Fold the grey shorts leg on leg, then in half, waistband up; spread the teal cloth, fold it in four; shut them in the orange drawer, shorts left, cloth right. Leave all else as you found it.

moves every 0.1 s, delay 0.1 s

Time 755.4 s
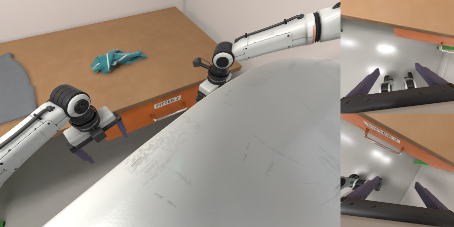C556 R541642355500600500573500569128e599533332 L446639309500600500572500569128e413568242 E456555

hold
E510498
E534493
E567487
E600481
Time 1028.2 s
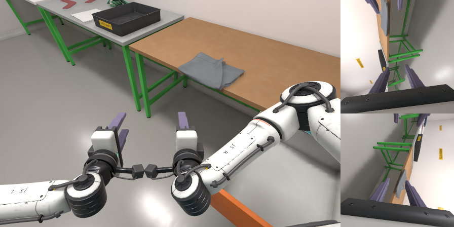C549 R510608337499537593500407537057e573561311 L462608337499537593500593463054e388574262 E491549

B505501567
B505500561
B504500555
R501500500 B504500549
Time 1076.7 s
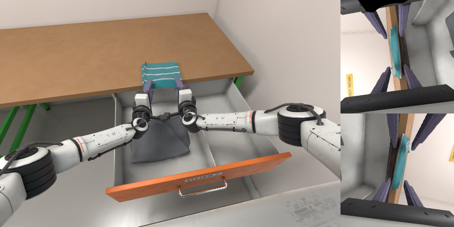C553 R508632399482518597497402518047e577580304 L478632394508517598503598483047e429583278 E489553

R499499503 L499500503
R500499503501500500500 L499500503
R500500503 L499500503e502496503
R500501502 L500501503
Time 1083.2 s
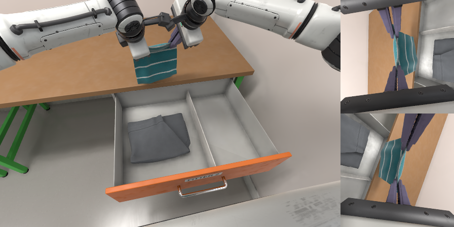C553 R501584401469576558464435566005e582536317 L474584389493573568535565433004e422532292 E489553

R489502502499491500500 L494502490499491499500
R490502503500492499500 L494502491499492500500
R493501502500495499500 L497501494499495500500
R498500500500498500500e499496501
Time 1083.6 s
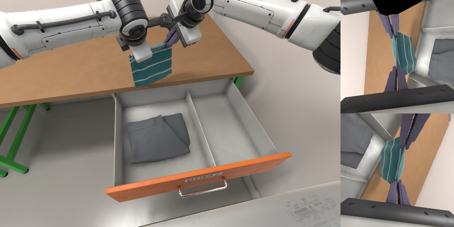C553 R496585402463576553455436562005e579538317 L471585384485574566544564437004e423531293 E489553

hold
hold
hold
hold
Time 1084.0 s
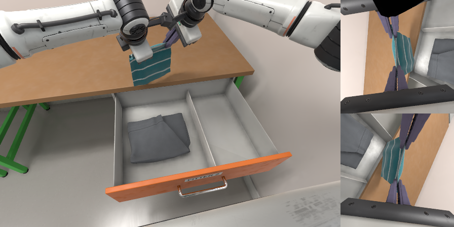C553 R496584402462576552455435562005e579536318 L471584384485574565544564437004e423530293 E489553

B500500493
B500500479
B500500463
R502500500 L502500500 B500500449
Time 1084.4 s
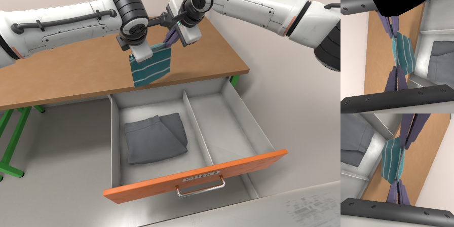C553 R496584402462576552455436562005e578536319 L471584384485574565544564437004e422530291 E489553

R502500500 B500500439
R502500500 L501500500 B500500432
L501500500 B500500430
B500500432
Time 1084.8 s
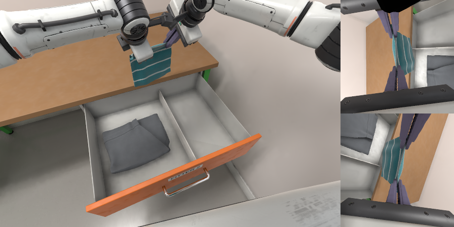C553 R497584402462576552455435562005e577536319 L472584384485574565544564437004e422530290 E489553

B500500437
B500500446
R499500500 L499499500 B500500458
B500500474
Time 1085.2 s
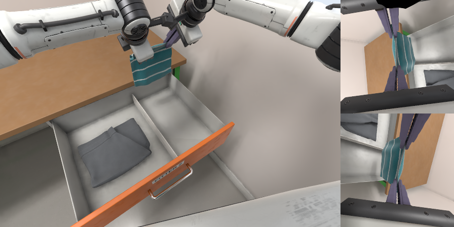C553 R497584402462576552455435562005e578536319 L472584384485574565544564437004e422530291 E489553

R498500500 L498500500 B500500489
R497500500 L497500499
hold
L500500500
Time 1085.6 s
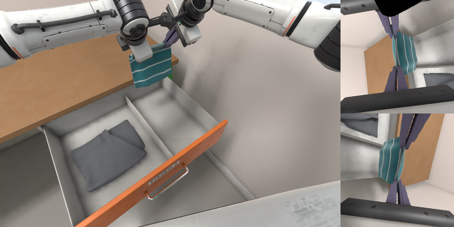C553 R496584402462576552455435562005e579536317 L471584384485574565545564437004e423530293 E489553

hold
hold
hold
hold
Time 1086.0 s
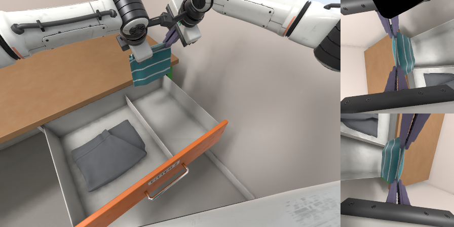C553 R496584402462576552455435562005e579536318 L471584384485574565545564437004e423530293 E489553

hold
E502500
E509500
E513500
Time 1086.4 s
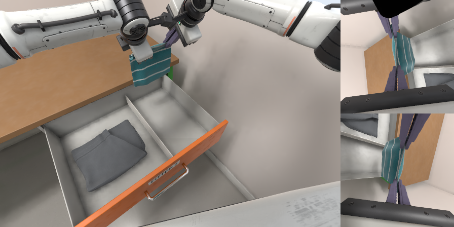C553 R497584402462576553455435562005e579536317 L472584384485574565544564437004e423530293 E489553

E511500
hold
hold
hold
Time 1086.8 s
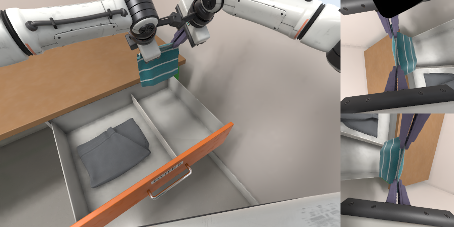C553 R504584402465576554458435564005e583536314 L478584386488574566541564435004e426530296 E491553

hold
hold
hold
R500506501 L500506501
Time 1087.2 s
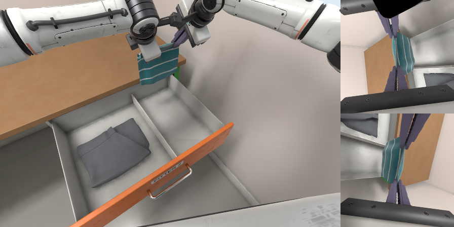C553 R504584402465576554458435564005e583536314 L478584386488574566541564435004e426530296 E491553

R500513502 L500513502
R499517503 L500517503501500500500
R500517503501500501500 L500517503
R500516502 L499516503
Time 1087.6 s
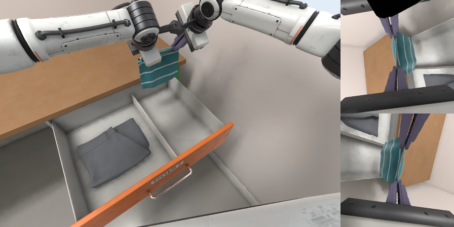C553 R504590403465576554458435564005e582538314 L478590387488574566541565436004e426533296 E491553

R500517502 L500517503500500501500
R499518503 L500518503501500501500
R499518503501501500500 L499519502
R500519503 L499519502501500500500
